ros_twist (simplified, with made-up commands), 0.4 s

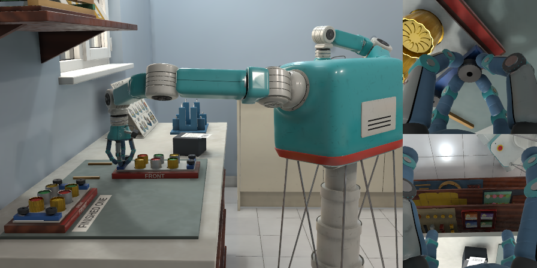R 281 -267 258, 0 0 -100, 0 100 0, 126, tips 0 -73 123, 72 0 123, 0 72 123, -72 0 123. L 514 520 62, 0 0 -100, -76 65 0, 24, tips 0 19 123, 19 0 124, 0 -19 123, -19 0 123. Base. Camera -836 1260 457, 76 -62 -20, -63 -77 -2

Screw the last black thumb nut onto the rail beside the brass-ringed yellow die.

right_twist: {linear: {x: 0.000, y: 0.000, z: 0.000}, angular: {x: 0.00, y: 0.00, z: 0.00}}
right_gripper: {position: 0.126}
right_thumb: {thumb_x: 0.000, thumb_y: 0.000, thumb_z: 0.000}
right_index: {index_x: 0.000, index_y: 0.000, index_z: 0.000}
right_middle: {middle_x: 0.000, middle_y: 0.000, middle_z: 0.000}
right_ring: {ring_x: 0.000, ring_y: 0.000, ring_z: 0.000}
left_twist: {linear: {x: -0.001, y: 0.000, z: 0.000}, angular: {x: 0.00, y: -0.01, z: -2.21}}
left_gripper: {position: 0.006}
left_thumb: {thumb_x: 0.000, thumb_y: -0.027, thumb_z: -0.017}
left_index: {index_x: -0.040, index_y: 0.000, index_z: -0.027}
left_middle: {middle_x: 0.000, middle_y: 0.038, middle_z: -0.026}
left_ring: {ring_x: 0.038, ring_y: 0.000, ring_z: -0.026}
cmd_vel: {linear: {x: 0.000, y: 0.000}, angular: {z: 0.000}}
